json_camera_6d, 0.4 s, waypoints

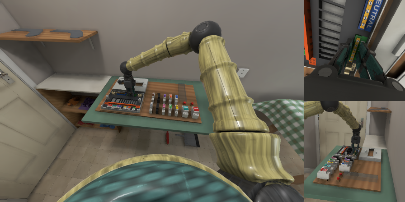R -174 -64 859, 0 70 71, 14 -70 70, 21. Base. Head -12 46. Camera 627, 0 -69 -72
{"arm": {"position": [-0.174, -0.064, 0.859], "rotation": [-0.989, -0.100, 0.105, 0.145, -0.704, 0.695], "gripper": 0.021}, "base": [0.000, 0.000, 0.000], "head": [-0.209, 0.802]}

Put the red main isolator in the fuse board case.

{"arm": {"position": [-0.171, -0.083, 0.838], "rotation": [-0.989, -0.099, 0.105, 0.145, -0.704, 0.695], "gripper": 0.021}, "base": [0.000, 0.000, 0.000], "head": [-0.209, 0.802]}
